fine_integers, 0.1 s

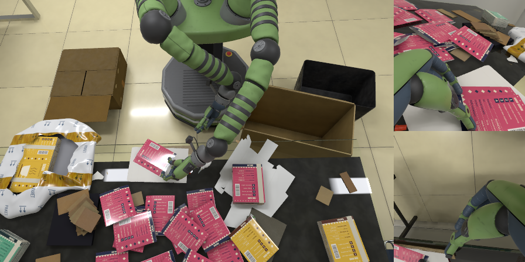R 622 -32 13, 76 -64 -14, -11 9 -99, 15, tips 16 18 147, 15 62 143, 6 35 80. L 786 -158 18, -32 -64 -70, -90 43 2, 28, tips 16 -10 146, 15 -72 144, 6 -33 80. Camera 1098 14 1035, -42 -5 -91, 0 100 -5
62221,-3177,1273,-8577,18384,-16017,1532,1608,1833,14662,1525,6218,14345,606,3513,7997,78577,-15850,1849,12980,-20349,5182,2767,1639,-1020,14622,1507,-7241,14398,637,-3334,7975

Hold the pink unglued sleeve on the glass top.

62542,-3343,601,-8624,18359,-15964,1399,1488,1971,14620,1518,6237,14350,621,3384,8111,78563,-15861,1844,12977,-20346,5178,2835,1477,-909,14585,1511,-7294,14396,613,-3393,8028
